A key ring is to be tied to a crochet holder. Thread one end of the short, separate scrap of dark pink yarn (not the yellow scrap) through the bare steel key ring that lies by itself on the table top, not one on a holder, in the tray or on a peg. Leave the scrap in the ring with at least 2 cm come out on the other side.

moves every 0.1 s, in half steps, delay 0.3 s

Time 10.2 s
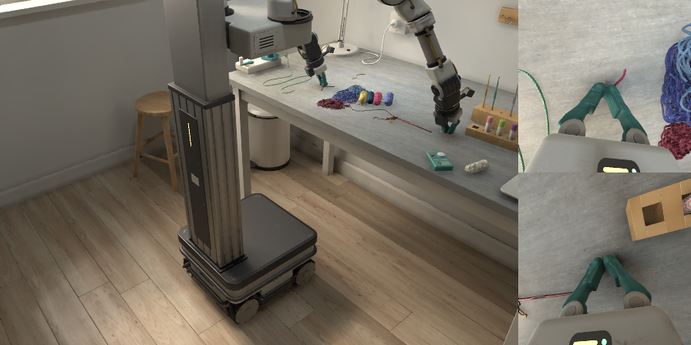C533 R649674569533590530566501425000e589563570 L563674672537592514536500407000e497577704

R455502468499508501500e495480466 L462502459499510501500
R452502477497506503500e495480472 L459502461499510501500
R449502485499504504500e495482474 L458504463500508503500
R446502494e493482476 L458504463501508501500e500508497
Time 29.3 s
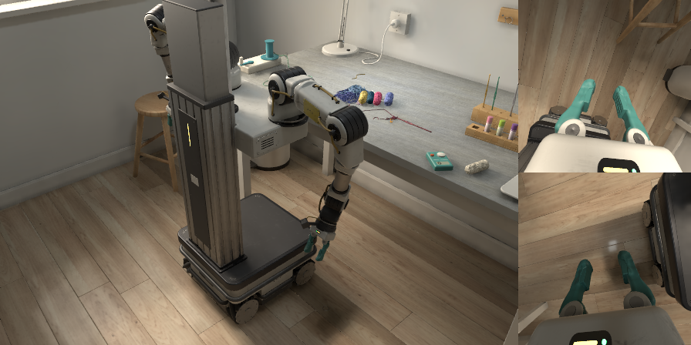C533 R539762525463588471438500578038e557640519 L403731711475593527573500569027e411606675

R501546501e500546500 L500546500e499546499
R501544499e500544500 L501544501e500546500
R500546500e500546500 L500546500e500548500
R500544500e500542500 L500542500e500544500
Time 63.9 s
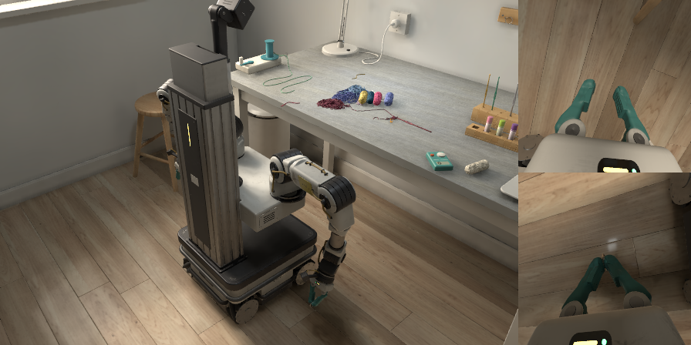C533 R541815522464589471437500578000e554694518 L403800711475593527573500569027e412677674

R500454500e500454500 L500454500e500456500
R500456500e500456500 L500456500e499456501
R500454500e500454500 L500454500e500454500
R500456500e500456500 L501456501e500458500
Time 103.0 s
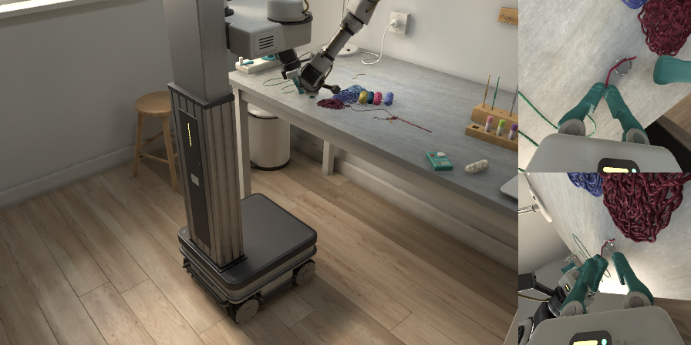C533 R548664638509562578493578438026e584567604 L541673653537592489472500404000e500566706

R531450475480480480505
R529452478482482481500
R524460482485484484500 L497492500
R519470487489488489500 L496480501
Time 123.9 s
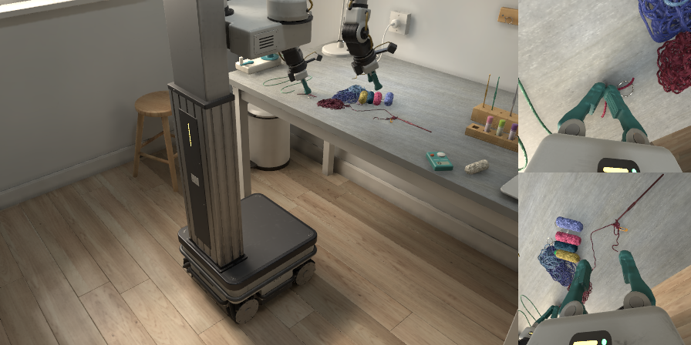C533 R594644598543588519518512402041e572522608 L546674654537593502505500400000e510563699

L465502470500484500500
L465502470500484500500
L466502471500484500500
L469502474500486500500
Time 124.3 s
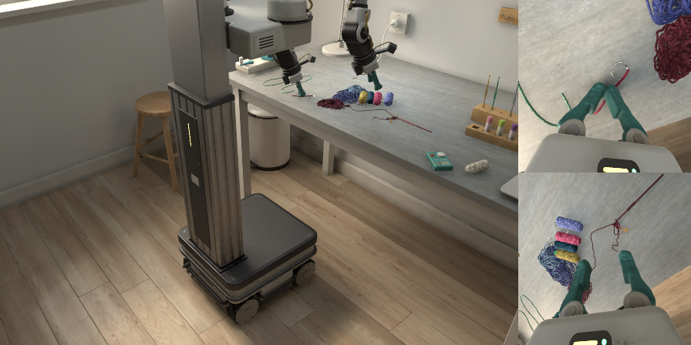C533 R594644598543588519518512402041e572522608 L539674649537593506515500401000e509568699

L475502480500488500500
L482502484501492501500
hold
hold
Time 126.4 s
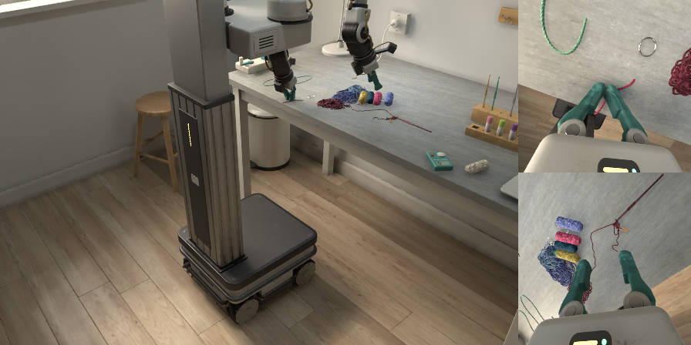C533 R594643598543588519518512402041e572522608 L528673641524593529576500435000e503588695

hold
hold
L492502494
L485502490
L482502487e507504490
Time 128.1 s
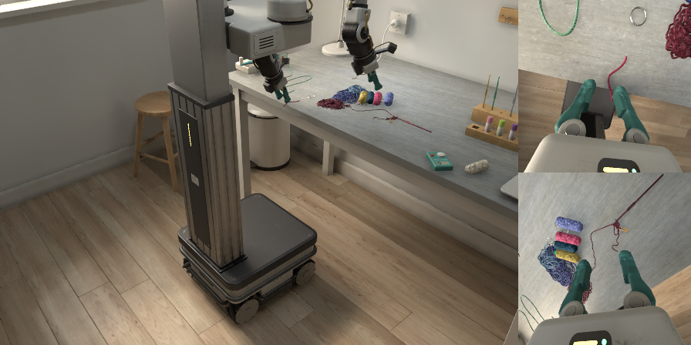C533 R594643598543588519518512402041e572522608 L521670634535590527560500420026e510587690

L496500499500504500503
L499500499500500500503
L499500499500500500503
hold
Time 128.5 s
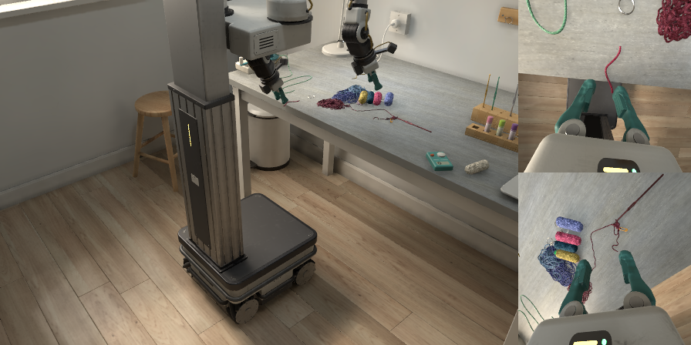C533 R594643598543588519518512402041e572522608 L520670632540588524551500414026e512587688

hold
L499498501
hold
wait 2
L504502493500490500493
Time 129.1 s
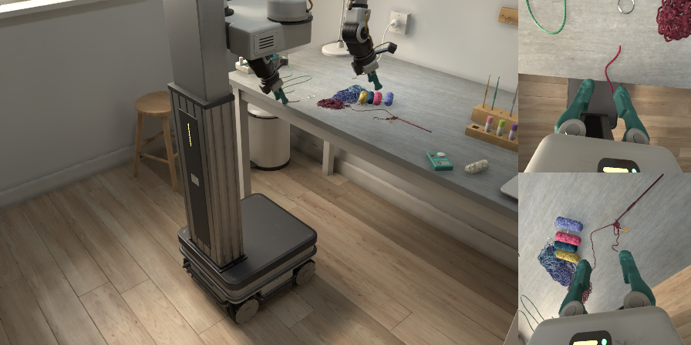C533 R594644598543588519518512402041e572522608 L520670632540588524551500414029e512587688

L510506490500482500500
L509504492500484500500e512504480
Le530482476
L500500497500498500493e533476476
L501510496500494500500e513498485
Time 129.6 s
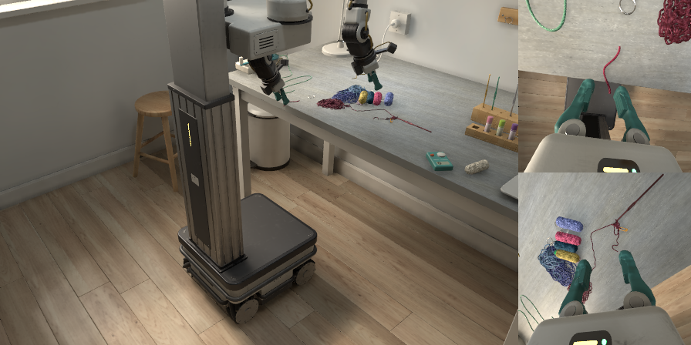C533 R594643598543588519518512402041e572522608 L521671631538588526556500417029e512589687

L503518494500490500500e494520491
L501520496500492500500e490522496
L501516499
L499508499
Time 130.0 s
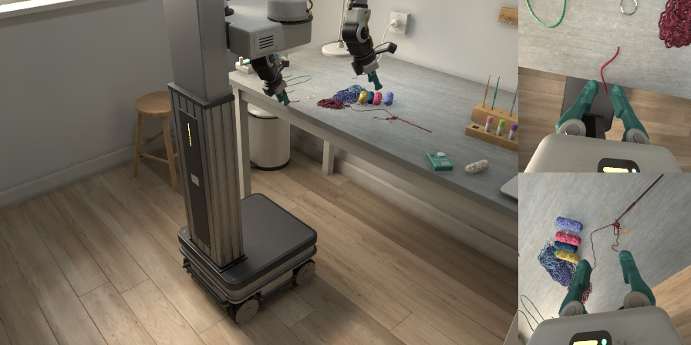C533 R594644598543588519518512402041e572522608 L522672630537588528560500420018e516587682

hold
hold
L499500501500500500483
hold
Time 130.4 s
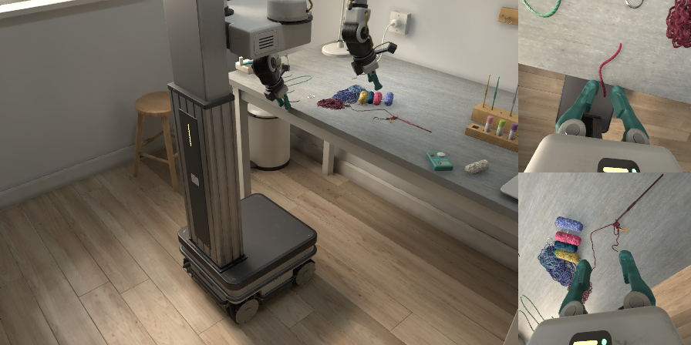C533 R594643598543588519518512402041e572522608 L523675630536588530563500422018e515590681

hold
hold
hold
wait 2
L499500499
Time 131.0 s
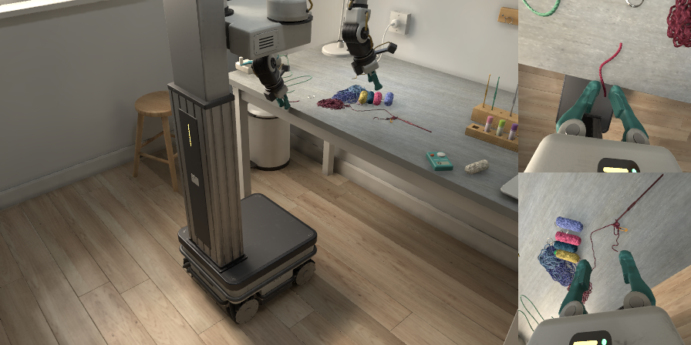C533 R594644598543588519518512402041e572522608 L523675630536588529562500422003e515590682

hold
hold
L497500500
hold
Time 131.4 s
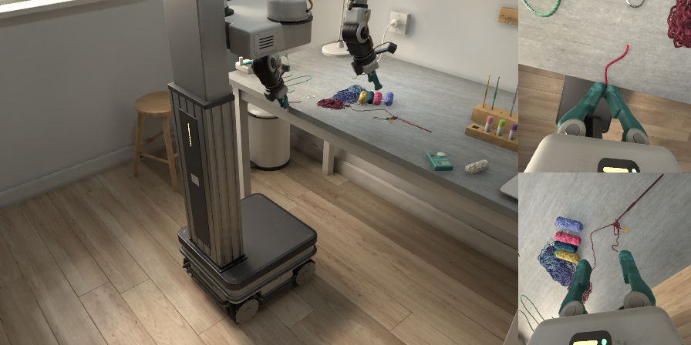C533 R594643598543588519518512402041e572522608 L523675630536588530562501422000e515590682

L497498500
L503492500
L508482503
L518470507500502500500
L527460513500508500500
L542452523499514501500
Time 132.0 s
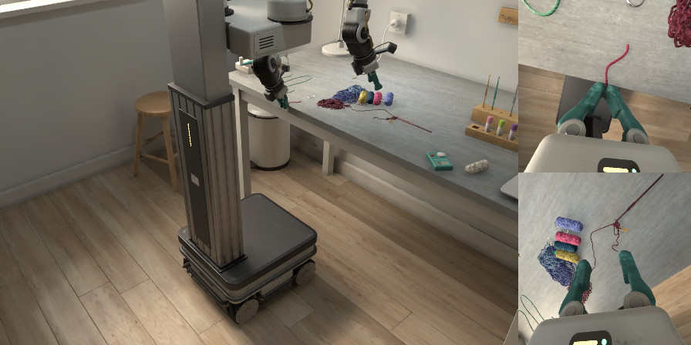C533 R594644598543588519518512402041e572522608 L523675630536588529562500422000e515590682

L553450532499520504500
L558446539499524504500
L555446542499526504500
L545448551499526504500
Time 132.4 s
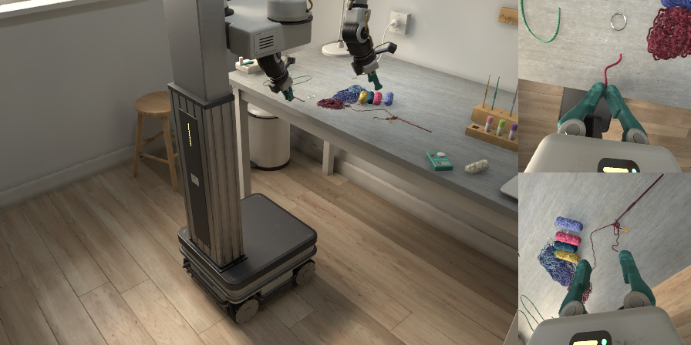C533 R594644598543588519518512402041e572522608 L529668632537589527558500419000e516582686

L530452563499526504500
L511456571499526504500
L496460576499526504500
L486466580499524504500
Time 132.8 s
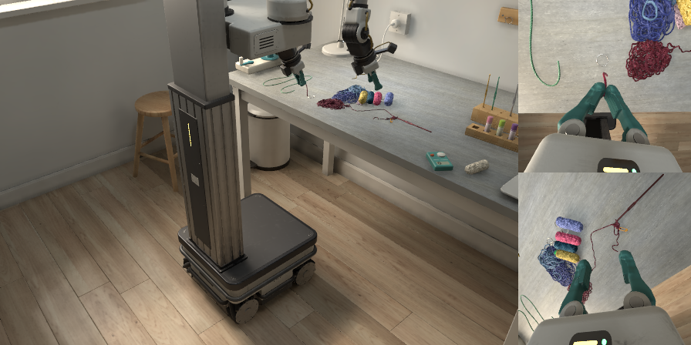C533 R594644598543588519518512402041e572522608 L540657641538590519543501410000e514565695

L484468583499522504500
L482468582499522504500
L482466579499522504500
L484466580499522504500
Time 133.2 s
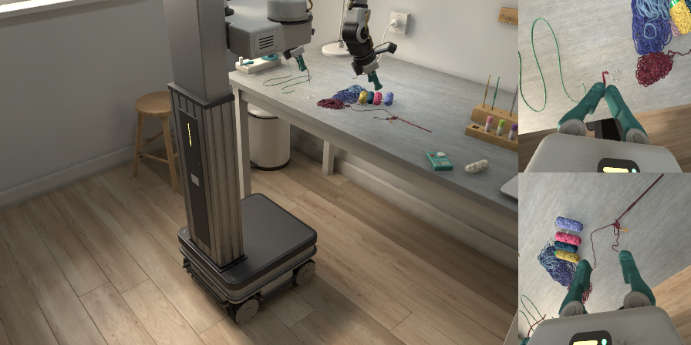C533 R594644598543588519518512402041e572522608 L540649656538592511526501403000e503547704

L484468580499522504500
L484470578499522504500
L485472571499520504500
L489476555500516503500
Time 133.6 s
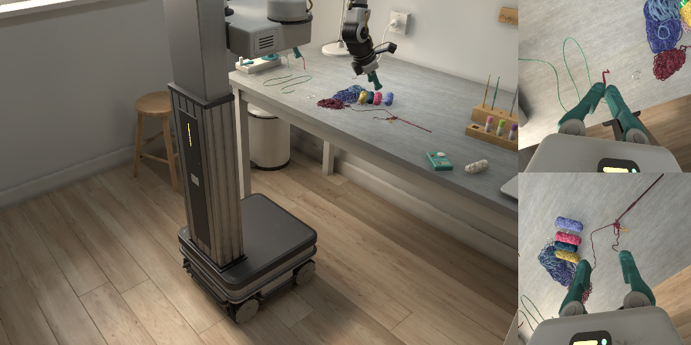C533 R594643598543588519518512402041e572522608 L537642673537593505510501401000e490530705

L493484535500510503500
L494492517
L497496506
hold
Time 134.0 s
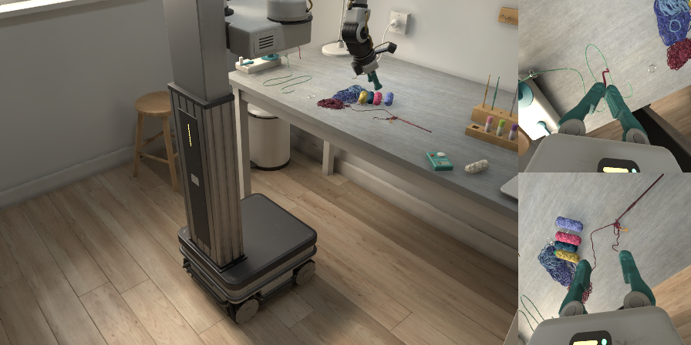C533 R594643598543588519518512402041e572522608 L534637687535594499496500400000e485517700

hold
hold
hold
R487502510500492497500
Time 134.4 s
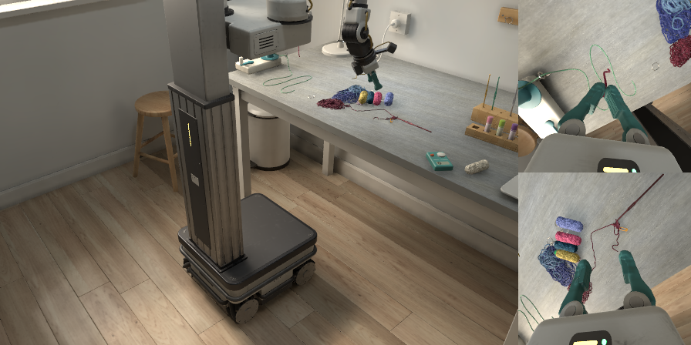C533 R594643598543588519518512402041e572522608 L534636690534594498494500400000e485516699

R473506524501484496496
R457510542501476493500
R447514552502468490494
R440516559503464489500e471544568
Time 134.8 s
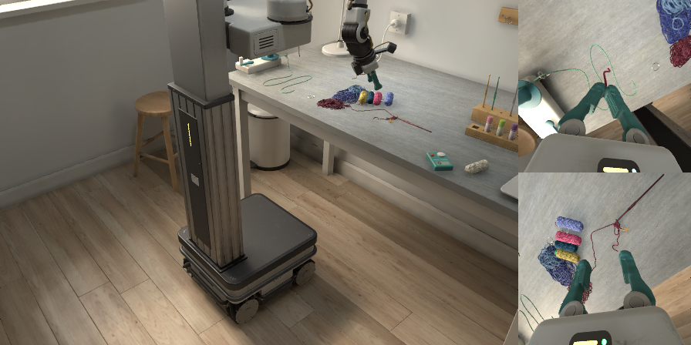C533 R593644599543588519519512403041e572522609 L534636690534594498495500400000e485516699

R440516559504464487500e454548579
R439516557503464489497e433550586
R437516559503462489495e420550581
R439516557504464490500e421542568
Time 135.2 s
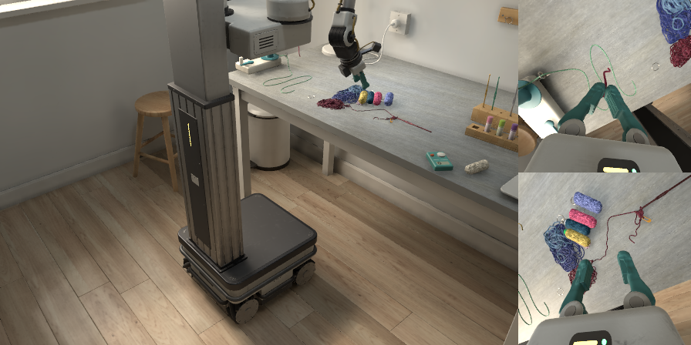C533 R584647609543585529540511409035e568528619 L534636690534594498495500400000e485516699

R440516559504464490497e413542557
R441516557503464489500e403538550
R440518559503464489500e391538543
R444522557503466489500e391540531
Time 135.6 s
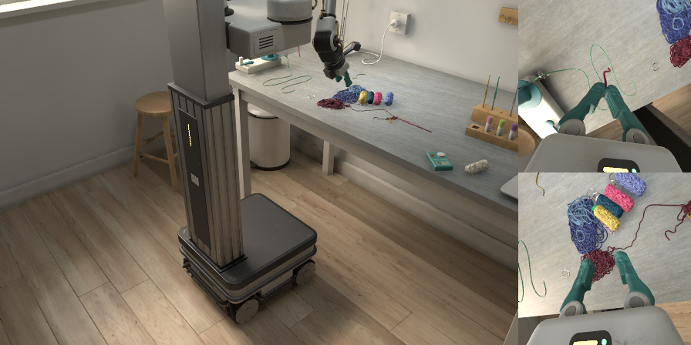C533 R571650621541581542562509422030e553538635 L533636690534594498495500400000e485516699

R450528557503468492496e402538520
R458536558503472492500e411540512
R464540555503476492500e432540505
R471542548501480493500e448540501
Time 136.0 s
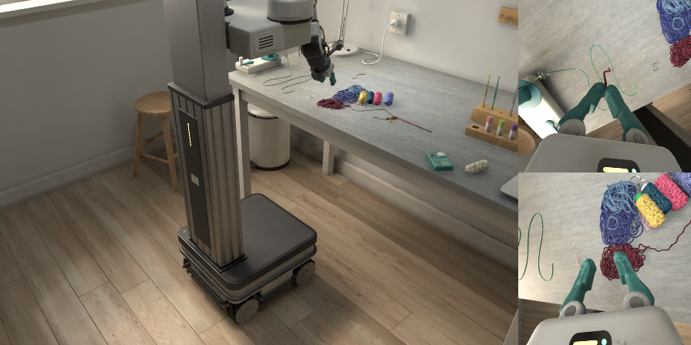C533 R560654633534577553580505441027e532546644 L533636690534594498495500400000e485516699

R477542539501484496500e451546495
R486536522500490497500e462538495
R493530507501496499500
R497520500
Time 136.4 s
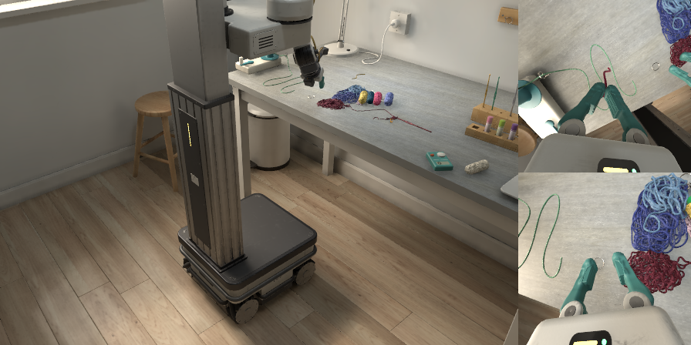C533 R552662645529575560590501456023e517554645 L533636690534594498495500400000e485516699

R500514497
hold
R500500497
hold
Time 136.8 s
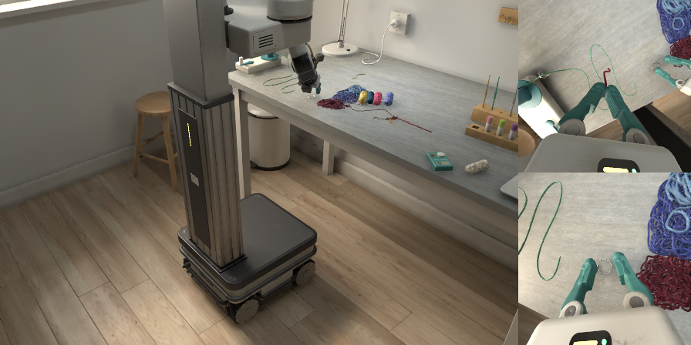C533 R550669648527574562592500460023e512561644 L533636690534594498495500400000e485516699

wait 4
R501498496
hold
hold
hold
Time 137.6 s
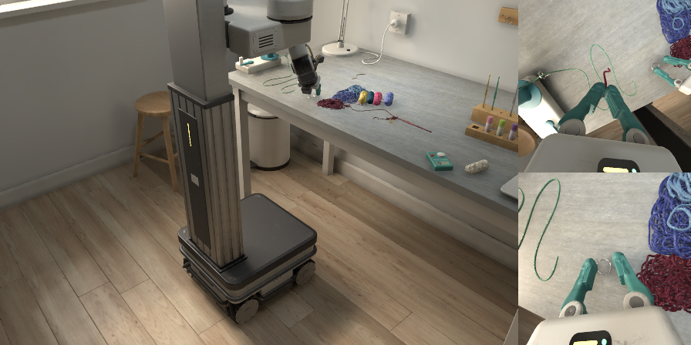C533 R550670648527574561592500460023e513562644 L533636690534594498495500400000e485516699

R500502500
R500506500
R501508499
R500506497
R500504497
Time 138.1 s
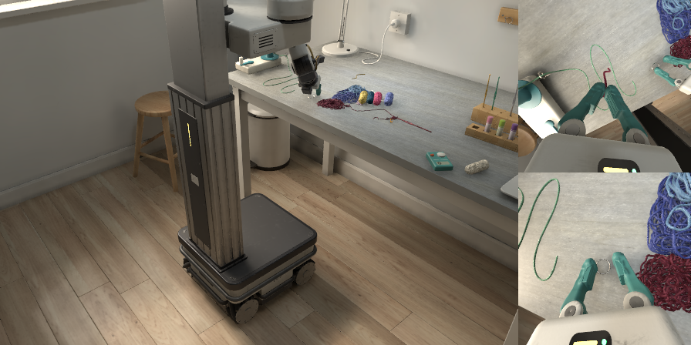C533 R550670648527574561592500460023e513562644 L533636690534594498495500400000e485516699

R500504497
R500504497
R500504500
R500498497
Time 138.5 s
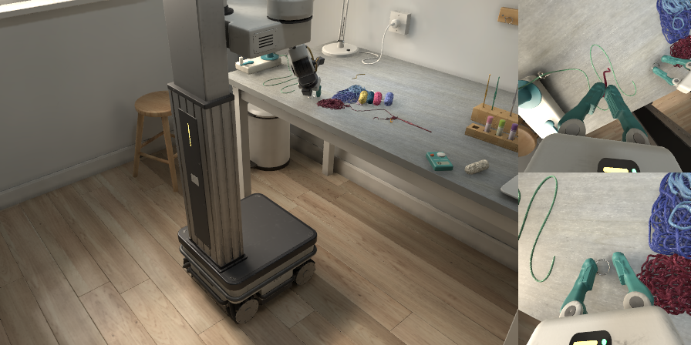C533 R550672648527574561592500460023e513564644 L533636690534594498495500400000e485516699

R500498497
hold
hold
hold
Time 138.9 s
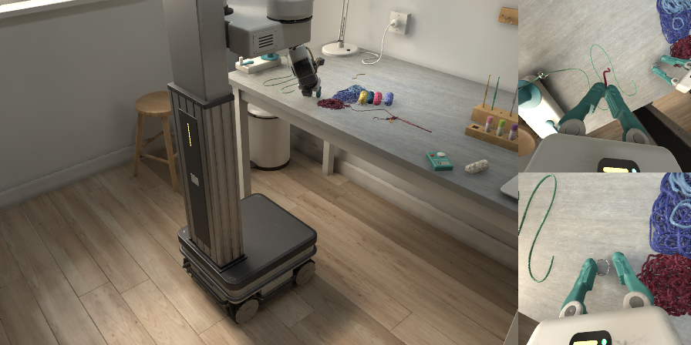C533 R550672648527574562592500460023e513564644 L533636690534594498495500400000e485516699

hold
hold
hold
R500500500
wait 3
R499500499
hold
R496500499
R496502499
hold
R497502500
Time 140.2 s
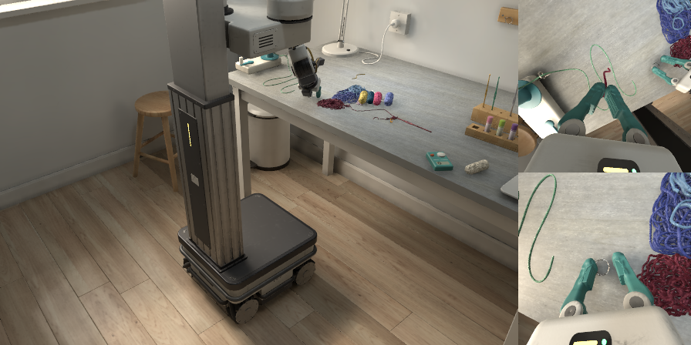C533 R550672648527574562592500460023e513564644 L533636690534594498495500400000e485516699

hold
hold
hold
hold
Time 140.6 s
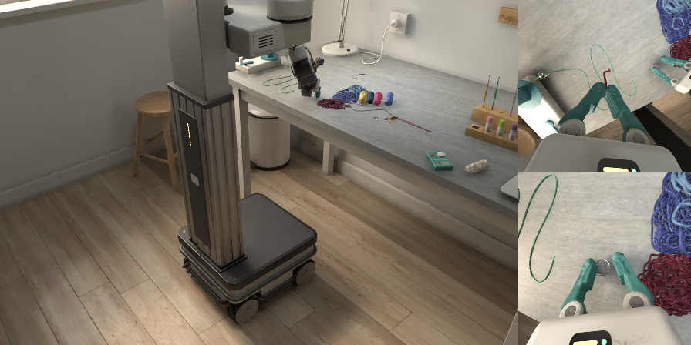C533 R550672648527574562592500460023e513564644 L533636690534594498495500400000e485516699

hold
R500500497
R499498499
hold
hold
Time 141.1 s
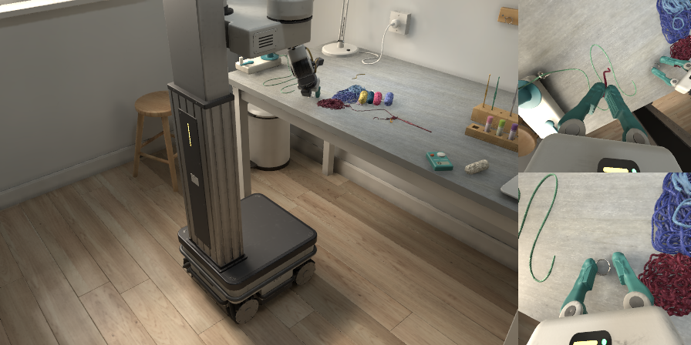C533 R550672648527574562592500460023e513564644 L533636690534594498495500400000e485516699

R499498499
hold
R499498499
R499500499
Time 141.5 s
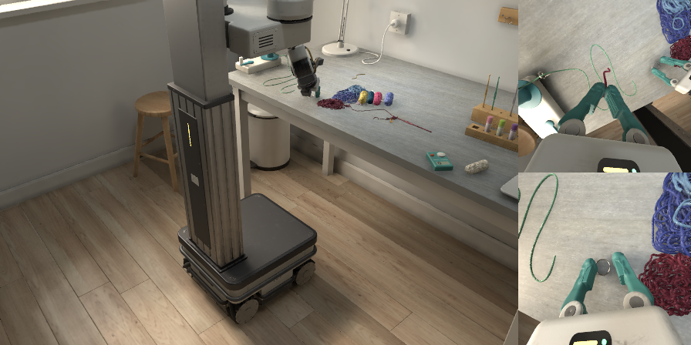C533 R550672648527574561592500460023e512564644 L533636690534594498495500400000e485516699

hold
R499502499
hold
R500502497
